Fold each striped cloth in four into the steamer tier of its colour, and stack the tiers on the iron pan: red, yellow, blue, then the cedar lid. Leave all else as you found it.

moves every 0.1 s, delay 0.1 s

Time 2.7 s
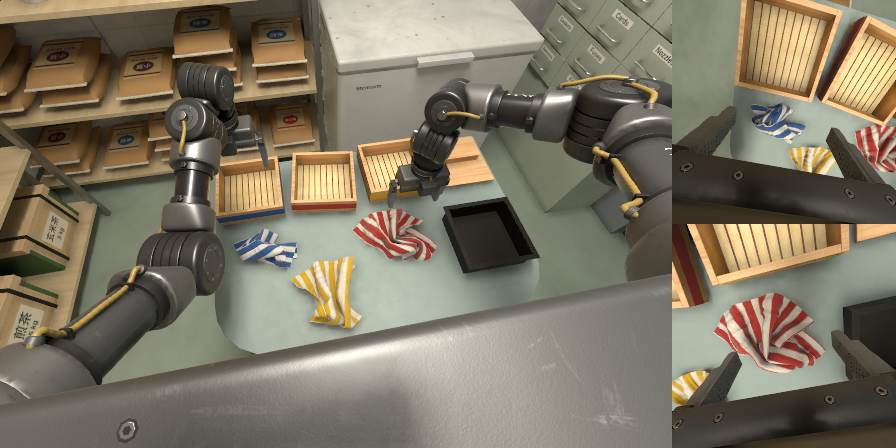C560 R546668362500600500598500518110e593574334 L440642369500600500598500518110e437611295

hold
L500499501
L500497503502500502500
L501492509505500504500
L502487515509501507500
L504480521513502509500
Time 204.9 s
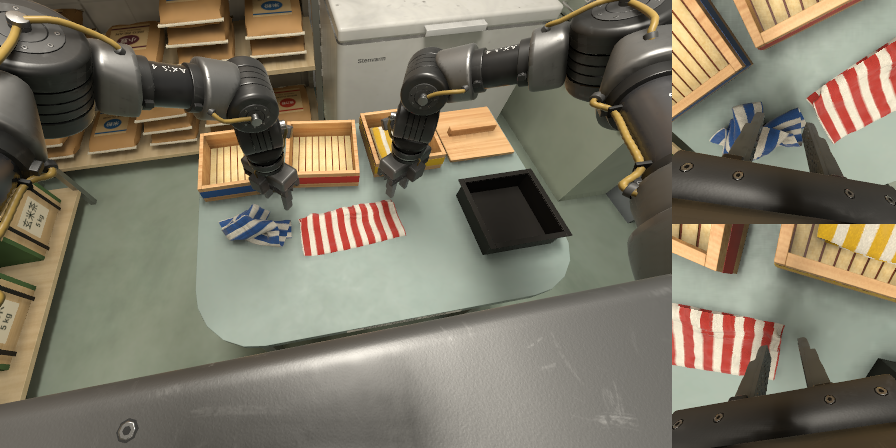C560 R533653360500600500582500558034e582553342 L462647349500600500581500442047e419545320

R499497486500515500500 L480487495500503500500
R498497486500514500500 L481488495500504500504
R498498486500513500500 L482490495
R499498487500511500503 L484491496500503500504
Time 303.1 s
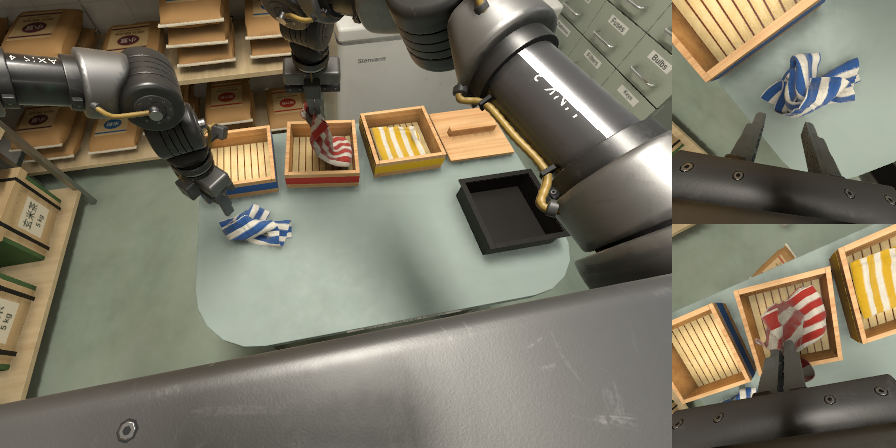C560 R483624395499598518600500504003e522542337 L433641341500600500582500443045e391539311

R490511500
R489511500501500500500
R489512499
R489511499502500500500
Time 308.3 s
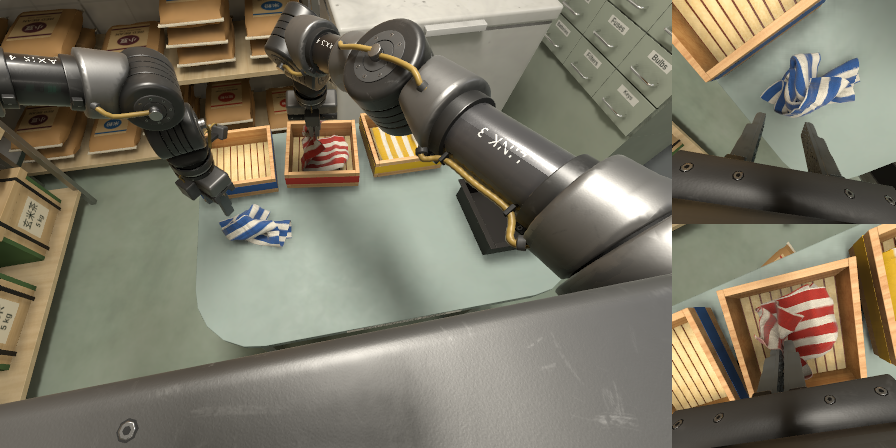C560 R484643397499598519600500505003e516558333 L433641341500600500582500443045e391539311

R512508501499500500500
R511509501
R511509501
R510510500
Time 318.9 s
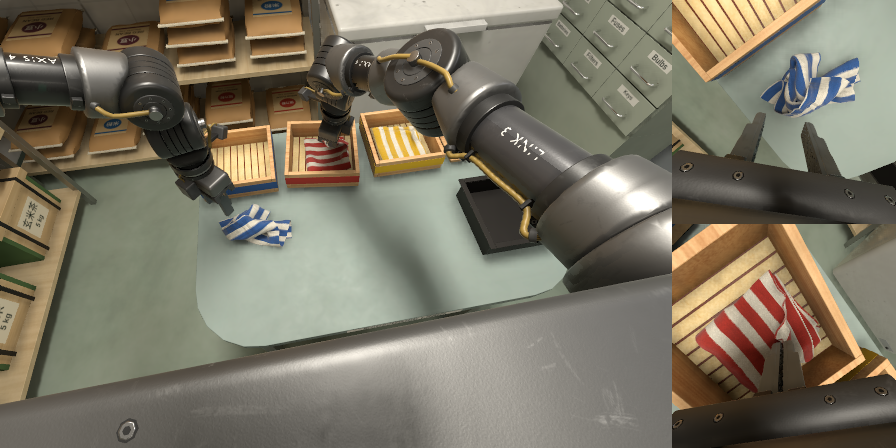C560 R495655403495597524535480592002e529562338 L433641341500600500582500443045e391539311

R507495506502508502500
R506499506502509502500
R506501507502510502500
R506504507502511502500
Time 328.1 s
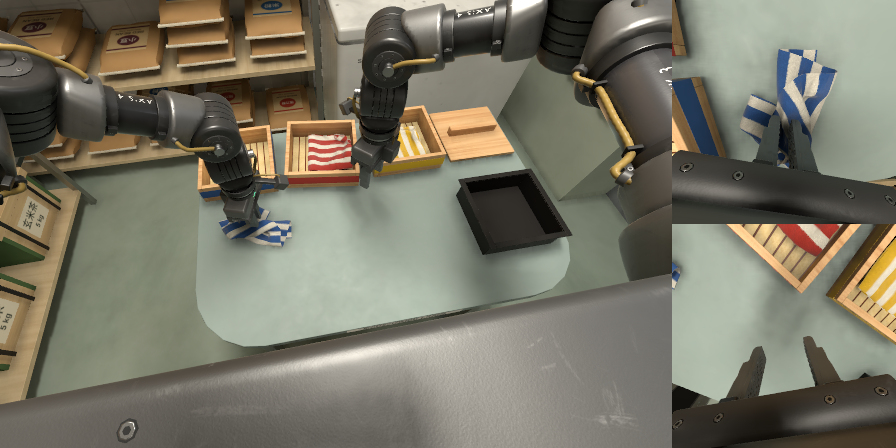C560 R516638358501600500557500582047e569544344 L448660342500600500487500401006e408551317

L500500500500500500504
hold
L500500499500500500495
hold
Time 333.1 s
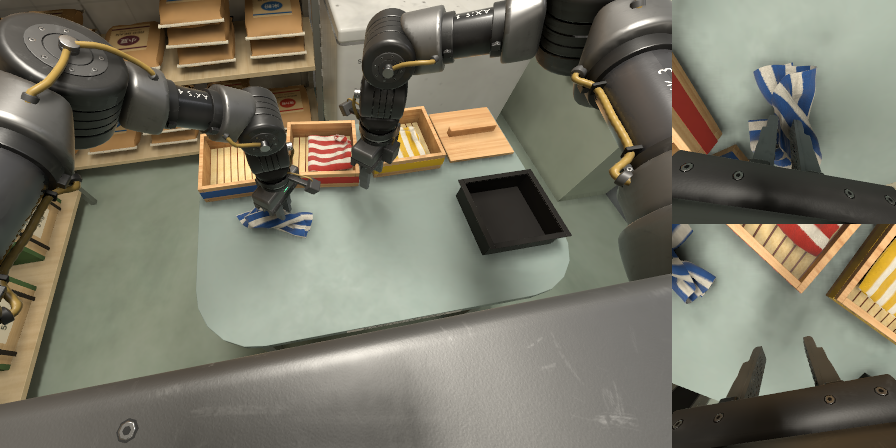C560 R516638358501600500557500582047e569545344 L465659348500600500451500413016e426550320

L500495499
hold
hold
hold
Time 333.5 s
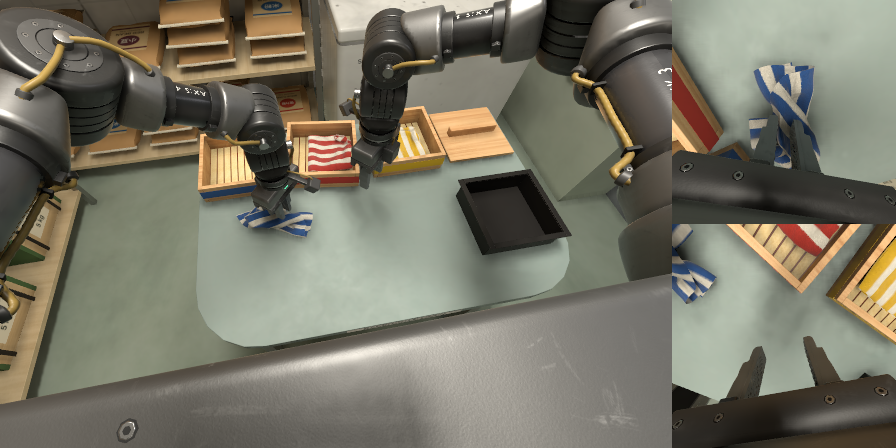C560 R516638359501600500557500582047e569545344 L465658348500600500451500413016e425549320

R499500500500499500500 L499495500
R498500500500498501500 L499490500
R496500500500497501500 L499485500
R496500500500497501500 L499484500500500500503
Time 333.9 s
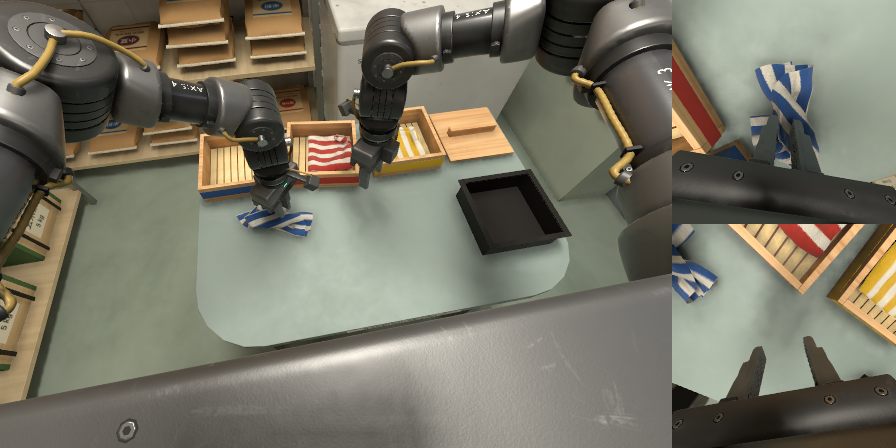C560 R516638359500600500555500583047e569545344 L465656348500600500451500413016e425548320

R495500500500497500500 L498483500
R495500500500497500497 L498485500500500500505
R494500500500496500500 L496487499500499500500
R494500500501495500500 L493488499500496500500
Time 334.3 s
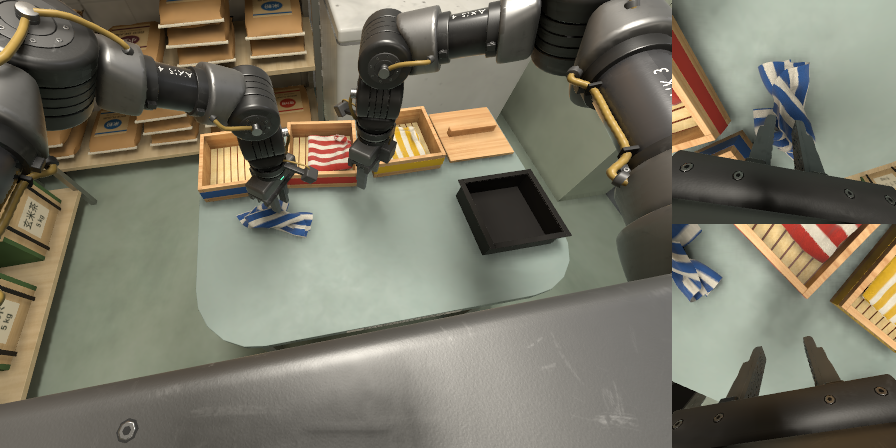C560 R514638359500600500551500586044e567545344 L464649348500600500451500413021e422543320

R493500500501495500500 L488489498500492500500
R493500500500495500500 L484489498500488500505
R491500500500495500500 L480490497500484500500
R490501499500494500500 L476490498500481500503
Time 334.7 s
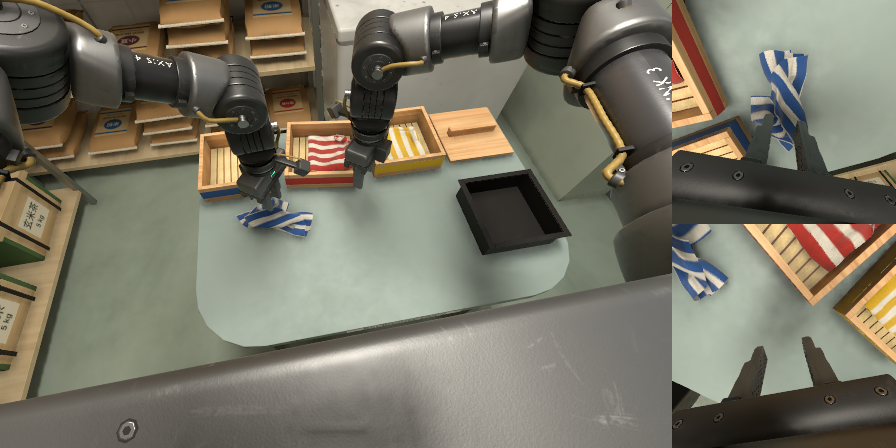C560 R511638359500600500545500589044e565545344 L459645347500600501464501407026e416540319

R487502499500494501500 L474491497499480500500
R485502499500493500497 L473492497499479500503
R481503498500492500500 L473493496500478500500
R479503497500490500500e478498500 L473494496500478500503
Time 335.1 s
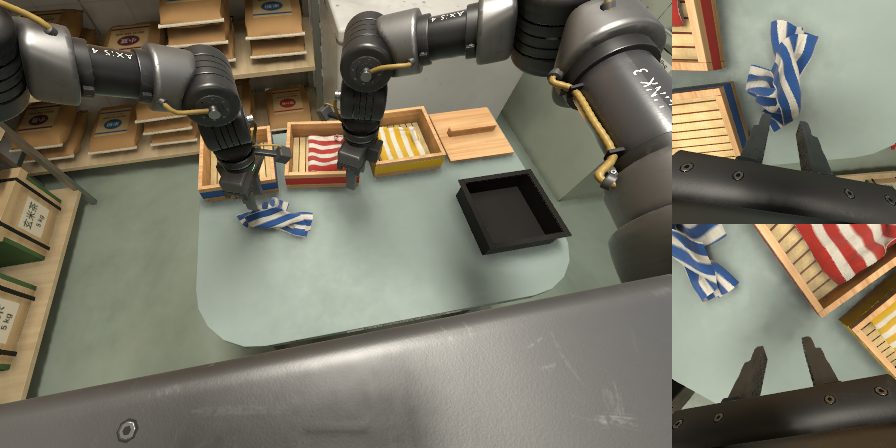C560 R506639358500600500538500592041e561545344 L450642346500600500487500401032e408539317

R478504497500490500500 L475495496500480500500
R476504497500490500500 L477497496500481500500
R475505496500490500500 L479499496500483500500
R474505496500489500500 L481500496500484500500
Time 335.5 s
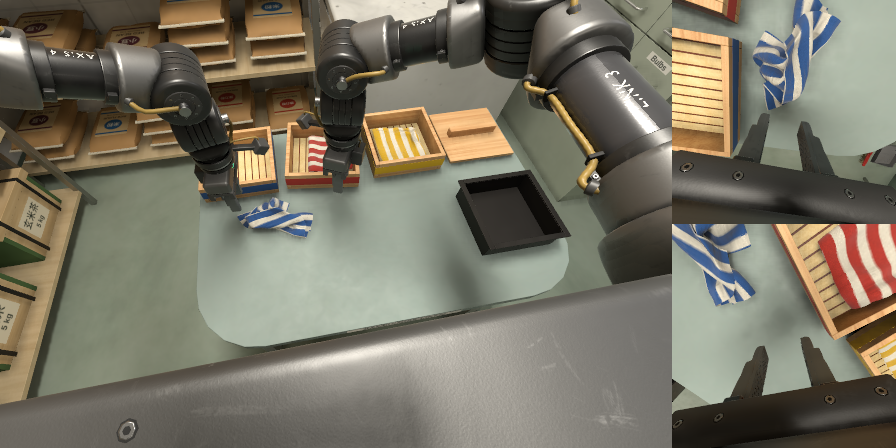C560 R498641357500600500526500597041e553546344 L441641344500600500514500401035e399539315

R473505497501489500500 L482500497500484500500
R472505496501488500497 L482500496500484500503
R472505496500489501497 L481500496500484500500
R473505496500489500500 L481500496500484500500
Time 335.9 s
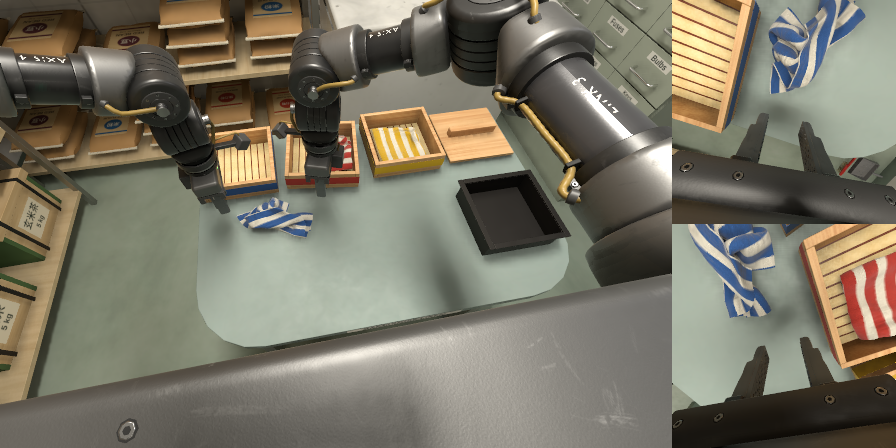C560 R486643356500600500509500600038e540548342 L433641343500600500537500407038e391541311

R474505496500489500500 L482500497500484500500
R474505496500489500500 L483500497500485500500
R476505497500490500500 L484500497500485500500e488499493
R477505497500491500500e475502491 L485500497499486500500
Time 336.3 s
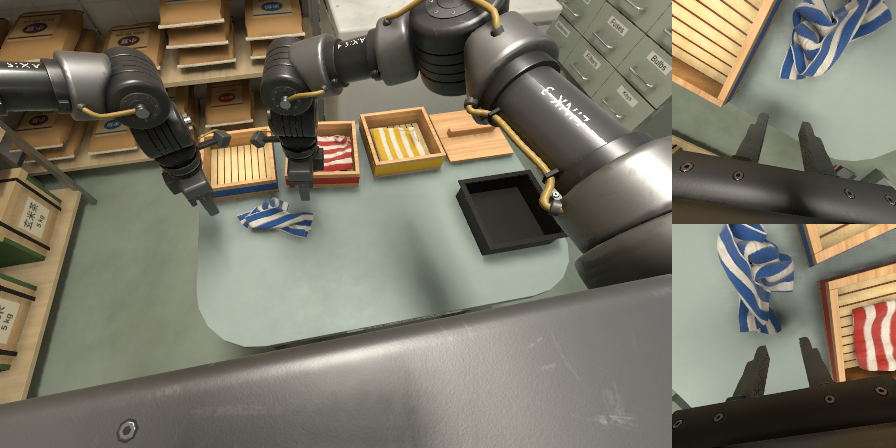C560 R478645354500600500497500600038e532549340 L427641342500600501553500415038e386542309

R479504497501492500500e476500492 L486499497499487500500
R481503497501492501497 L487499497500488500503
R483503498500493501497 L488500498500489500500
R486503498500494500500 L490500498500491500500
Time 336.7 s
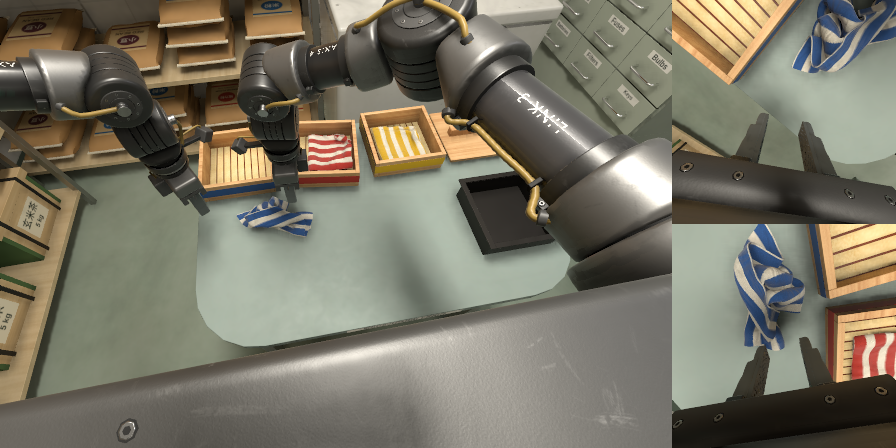C560 R469646353499600500485500599035e522549337 L421640341500600500568500427041e381541306

R491501499 L494500499
L498500499500498500500
hold
hold
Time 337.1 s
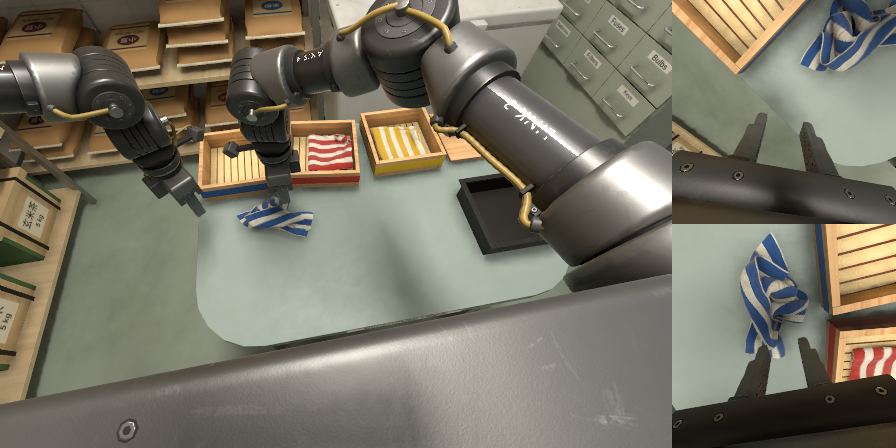C560 R467646353500600500482500598035e519549335 L419640340501600500571500430041e380541305

hold
hold
hold
R500505499500500500503
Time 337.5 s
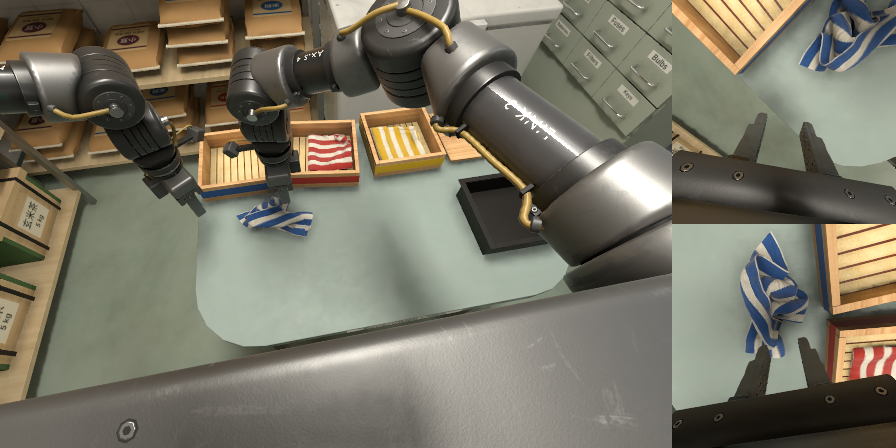C560 R467646353500600500482500598035e519549335 L419640340500600500571500430041e380541305

R500511498
R500517497
R500518497500501500500
R500519497
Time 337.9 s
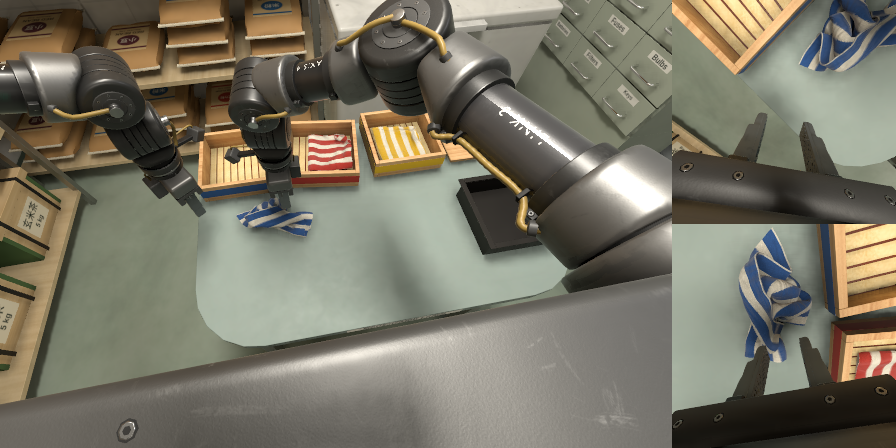C560 R467651352500600500482500598038e518552335 L419640340500600500571500430041e380541305

R499520497500501500503
R499520497500501500500
R500519497
R500516497500501500500
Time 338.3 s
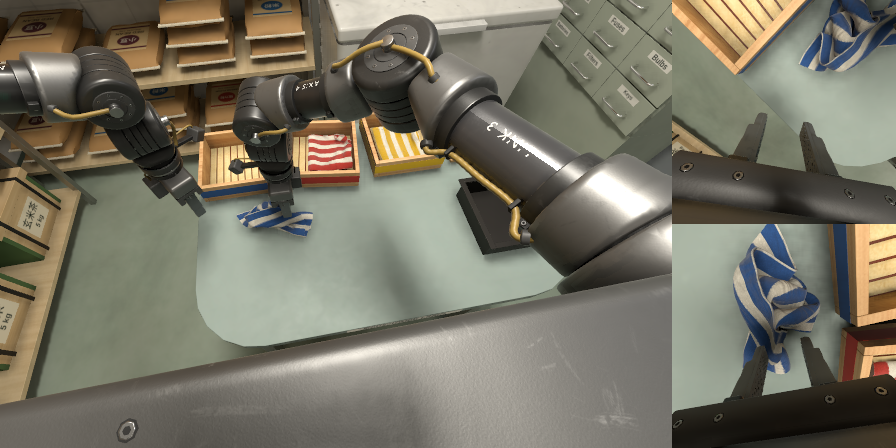C560 R466659351500600500484500599041e517559333 L419640341500600500571500430041e380541305

R500513497
R499508498
hold
hold
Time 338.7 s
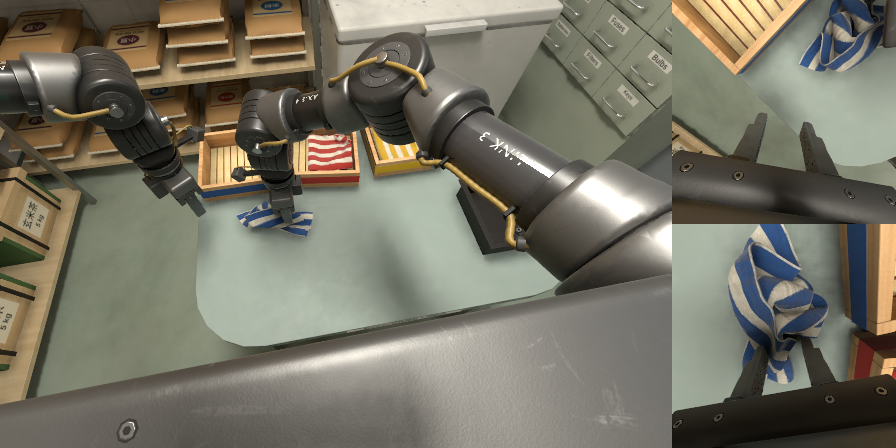C560 R466663350500600500484500599041e516562332 L419640340500600500571500430041e380541305

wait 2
R501500500500500500492
R501500499500500500484
R501500498
R500500497500500500488
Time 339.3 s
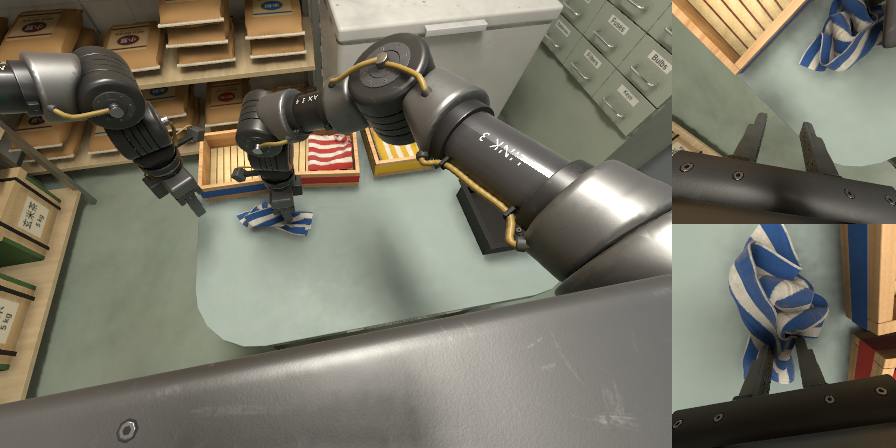C560 R466663350500600500484500599025e516562332 L419640340500600500571500430041e380541305

hold
R500500498500500500492
R501500498
R501500498500500500495
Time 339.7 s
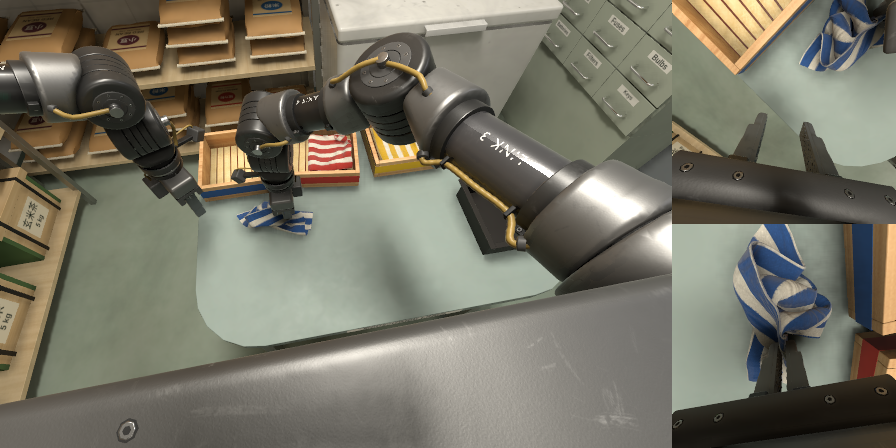C560 R466663349500600500484500599007e516562332 L419640340500600500571500430041e380541305

R501499498
R500499498
hold
R500500499
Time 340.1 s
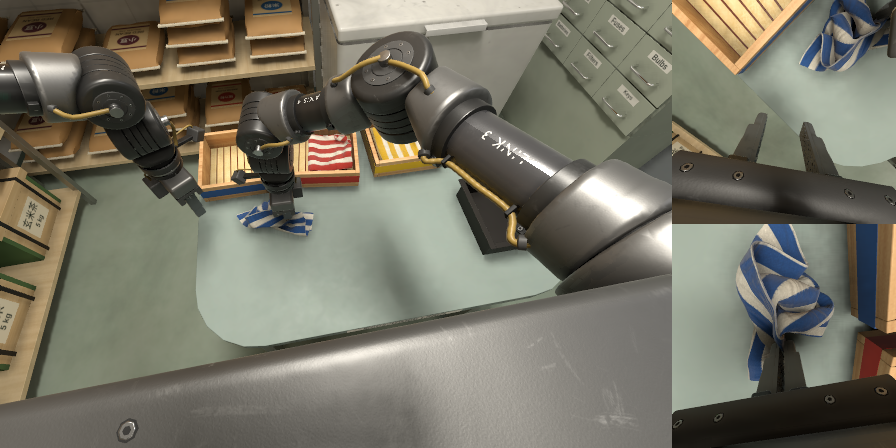C560 R467663348500600500484500599003e517562333 L419640340500600500571500430041e380541305

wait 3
R501495500500501500500
R502490500500502500500
R503485500500503500500
R504484499500503500500
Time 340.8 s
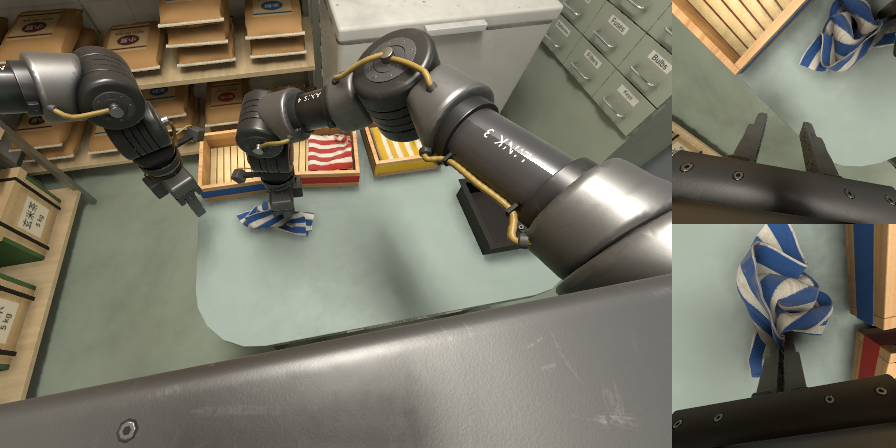C560 R467661349500600500485500599003e518560333 L419640340500600500571500430041e380541305

R506483500500504500500
R506484500500504500500e510486505
R508486501500504500500e509488506
R510488501500505500500e512490506
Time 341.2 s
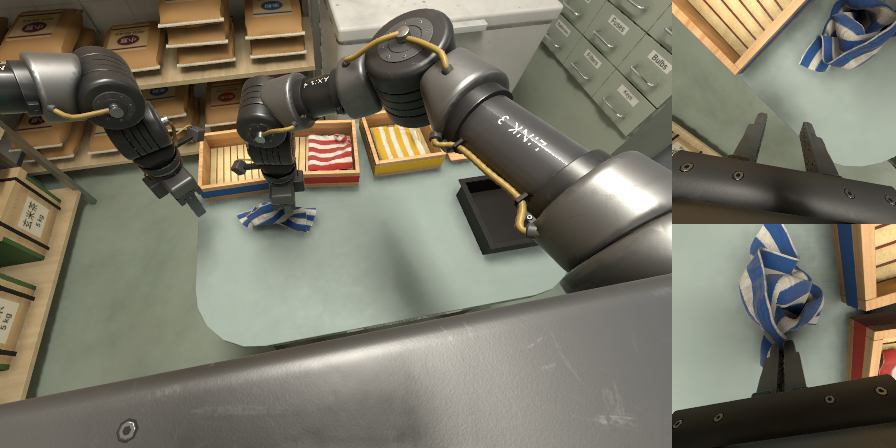C560 R469655348500600500491500600003e522555336 L419641340500600500571500430041e380541305

R513490500499506500500e515493507
R515491500499507500500 L500499500
R515492501500507500500
R513493501500506500500
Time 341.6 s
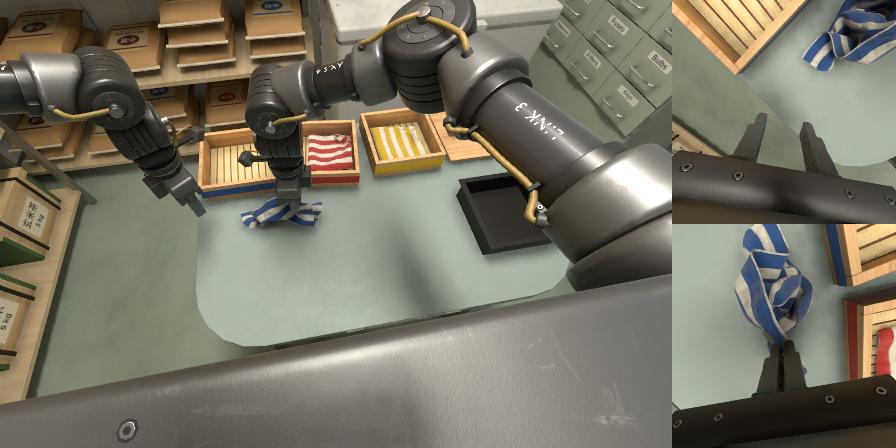C560 R474651349500600500499500600003e528552339 L419640340500600500571500430041e380541305

R508495500
hold
hold
hold
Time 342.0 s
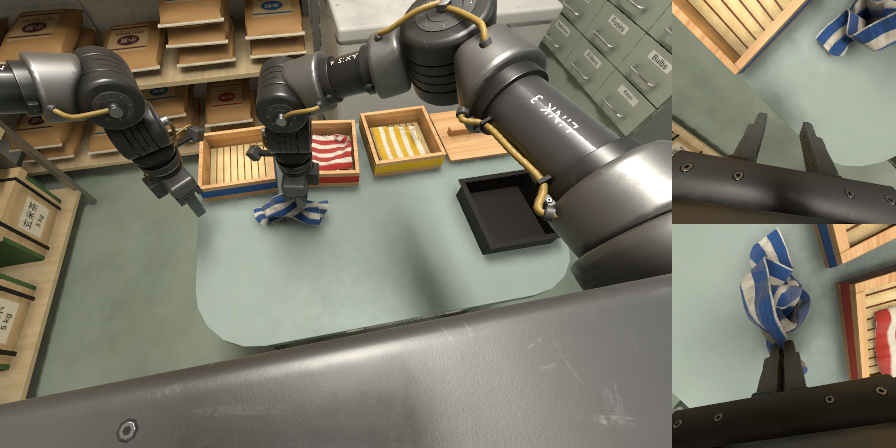C560 R476649349500600500503500600003e530552339 L419640340500600500571500430041e380541305

L500500500
hold
hold
hold
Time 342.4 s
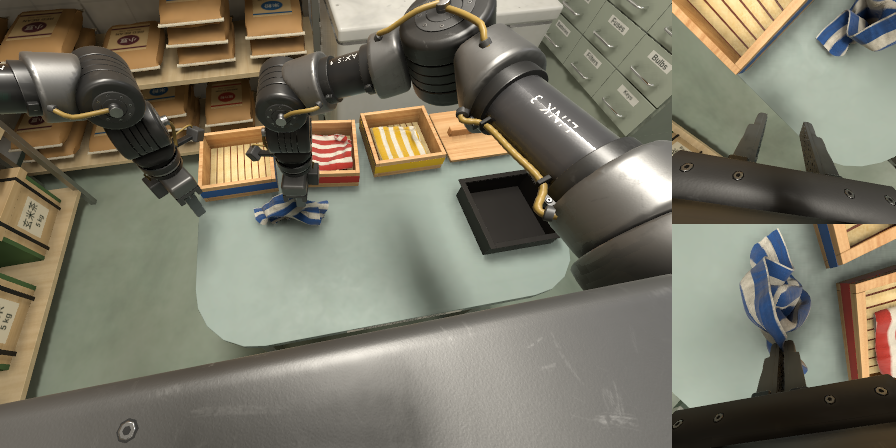C560 R476649349500600500502500600003e530552339 L419640341500600500571500430041e380541305

R503494499500502500500
R505488498500503500500
R508481498500505500500
R509479498500505500500
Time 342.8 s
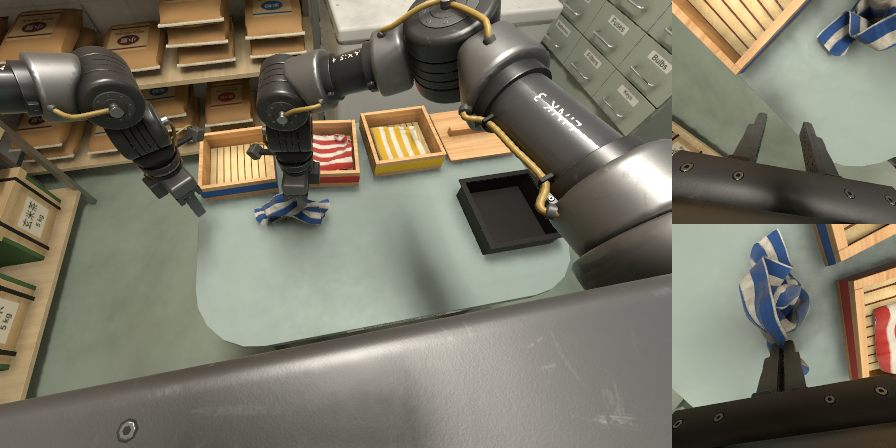C560 R478646348500600500505500600003e532549340 L419640341500600500571500430041e380541305

R510476498500506500500
R511475497500505500500
R511474497500506500500e513481502
R511474496500506500500e510475501
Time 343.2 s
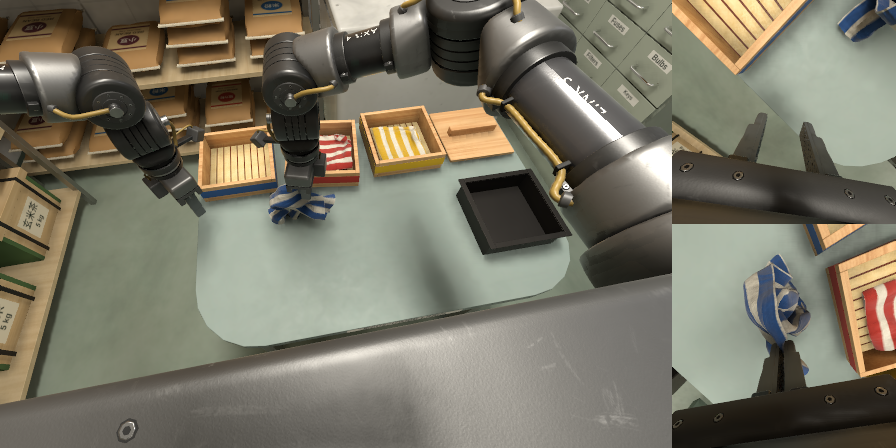C560 R481637348500600500512500599003e538543342 L419640341500600500571500430041e380541305

R511474496500506500500e509471500
R511475496500506500500e511474500
R510476497500506500500e511480500
R509479497499505500500e509480499
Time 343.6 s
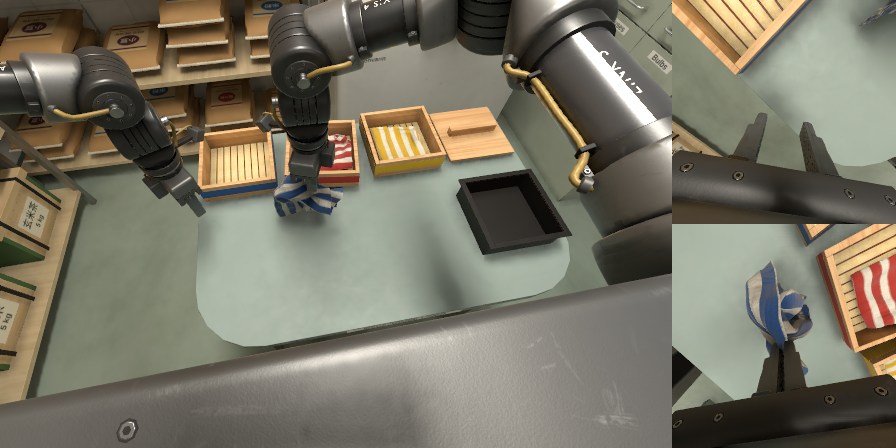C560 R485628346500600501520499598003e542534342 L419641341500600500571500430041e380541305

R508481498499504500500e507480498
R507484499500503499500e504479497
R504490499500502500500
hold
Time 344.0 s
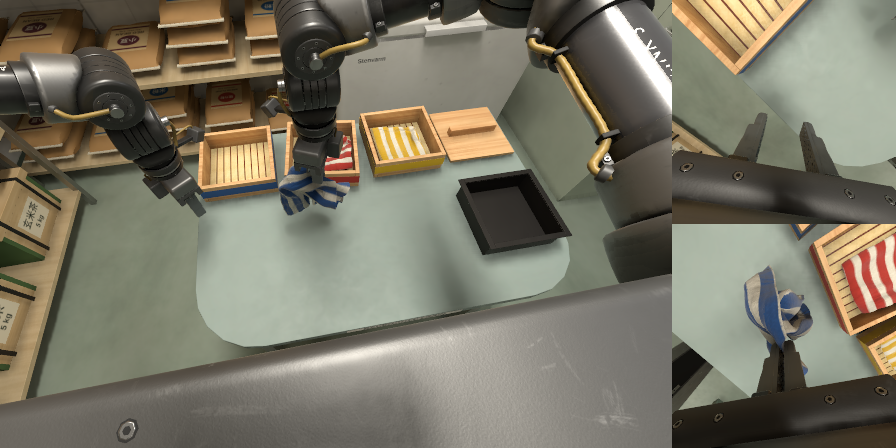C560 R488621346500600500525500597003e544527341 L419641340500600500571500430041e380541305

hold
hold
hold
R500500499
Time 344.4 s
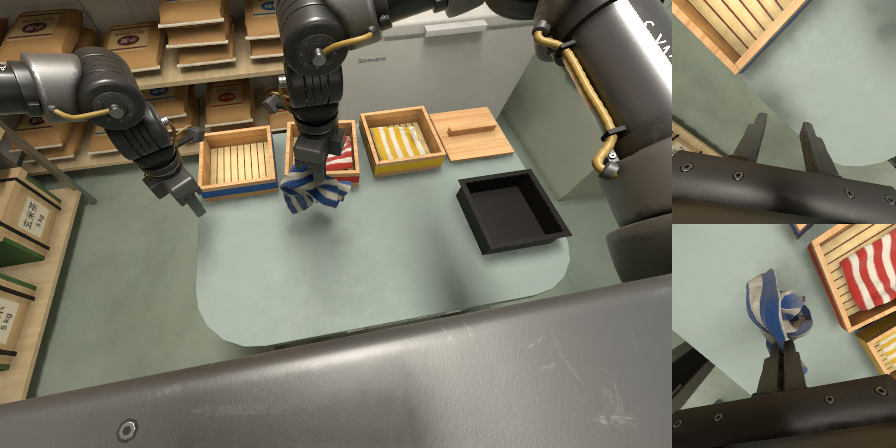C560 R488621346500600500525500597003e544527341 L419641340500600500571500430041e380541305

hold
hold
hold
hold
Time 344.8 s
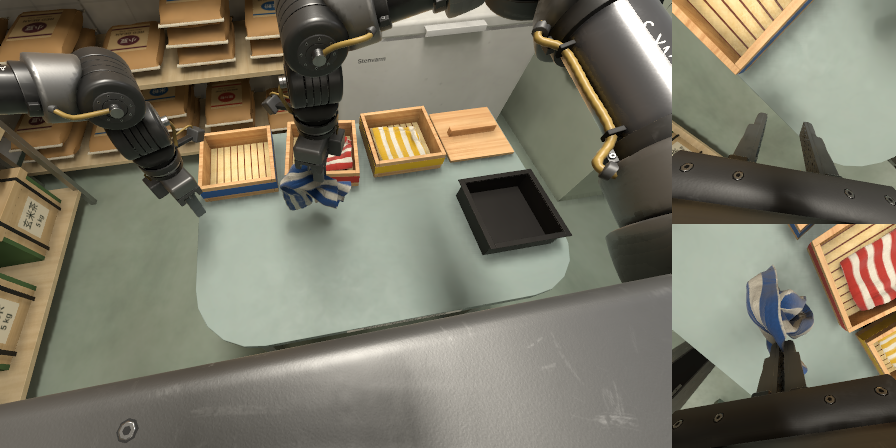C560 R488621345500600500525500597003e545527341 L419641341500600500571500430041e380541305

hold
hold
hold
hold
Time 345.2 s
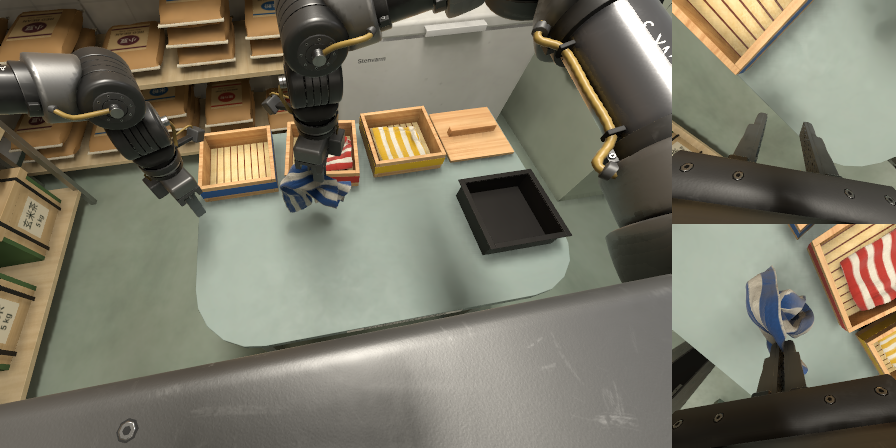C560 R488621345500600500525500597003e545527341 L419641341500600500571500430041e380541305

hold
hold
hold
hold
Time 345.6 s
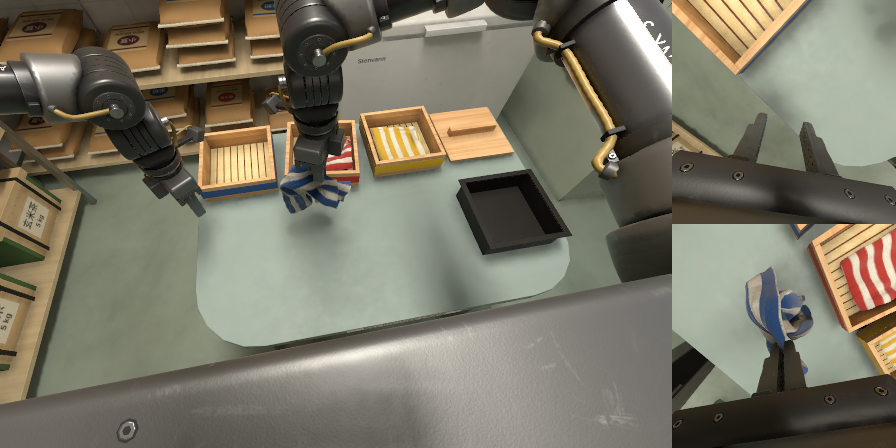C560 R488621345500600500525500597003e545527341 L419641341500600500571500430041e380541305

hold
hold
hold
hold
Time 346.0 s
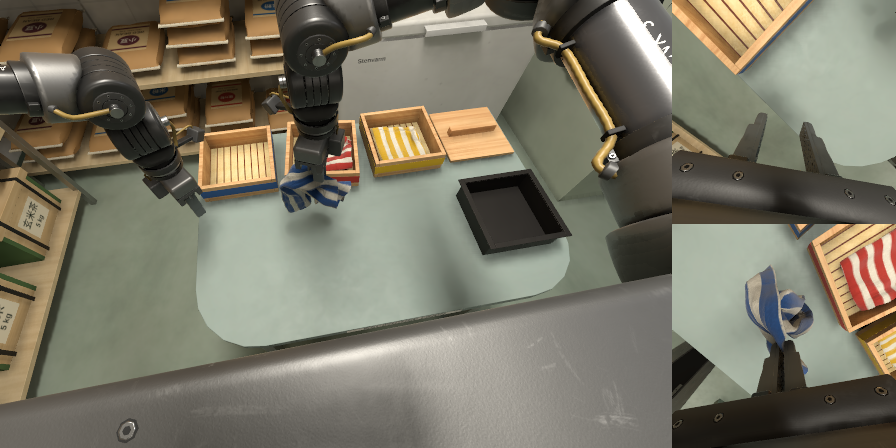C560 R488621345500600500525500597003e545527341 L419641341500600500571500430041e380541305

hold
hold
hold
hold
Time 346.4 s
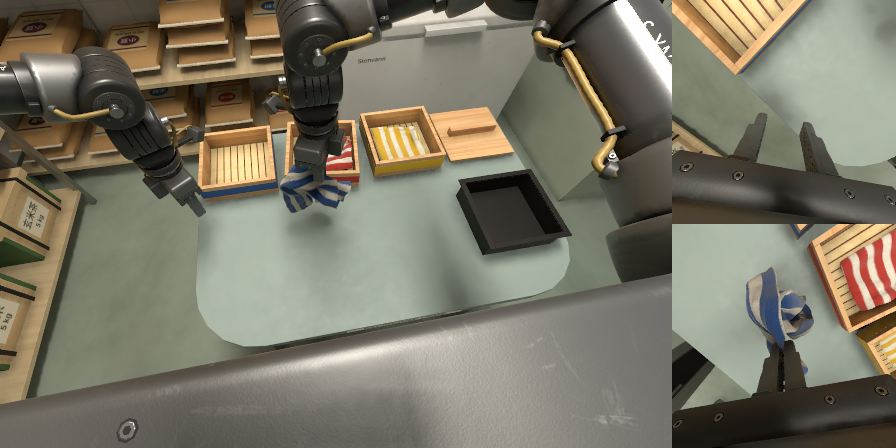C560 R488621345500600500525500597003e545527341 L419641341500600500571500430041e380541305

hold
hold
hold
hold
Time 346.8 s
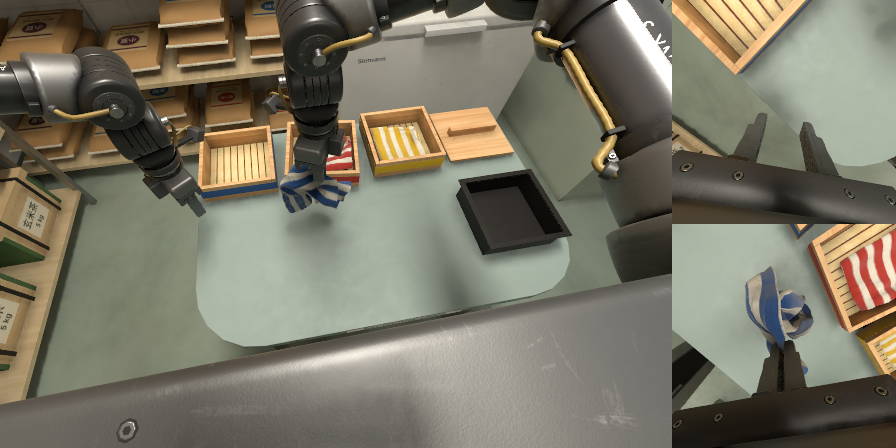C560 R488621345500600500525500597003e545527341 L419641341500600500571500430041e380541305

hold
R500506500500499500500 L504500500
R500513500500498500500 L507500501
R500520500500497500500 L511500501
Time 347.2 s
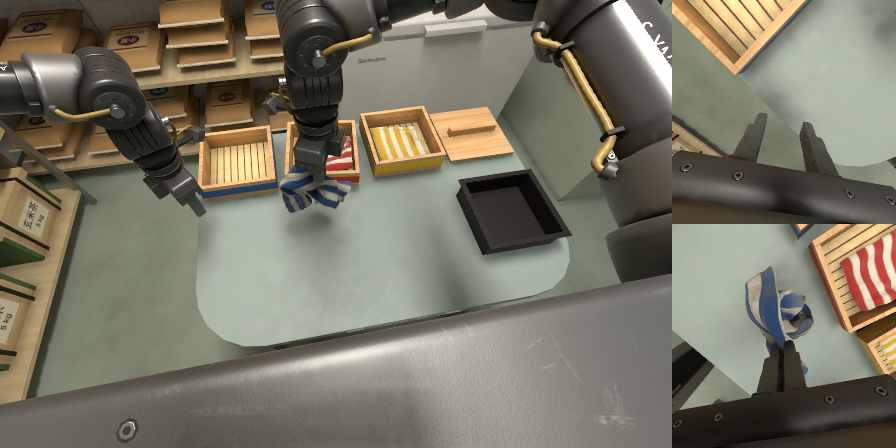C560 R488623345500600500524500597003e544528342 L421641341500600500571500430041e381541306

R500522500500497500500 L512500501
R500524500500497500500 L513500501
R500525500500496500500 L514500501
R500525500500496500500 L515499502
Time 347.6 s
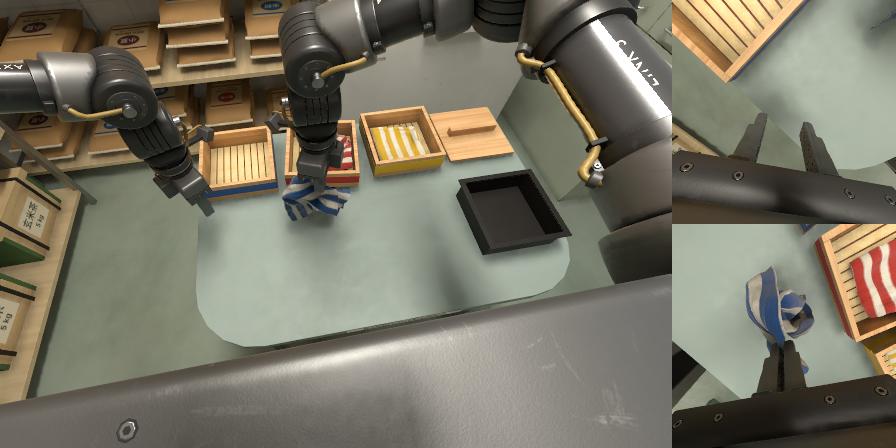C560 R488632345500600500520500598003e543535342 L425641341500600500571500430041e384542307

R501524500500496500500 L515500502
R501523500500496500500 L516500502500500501500
R501521500500496500500e496512500 L516500501
R502519500500495500500e497509500 L517499501
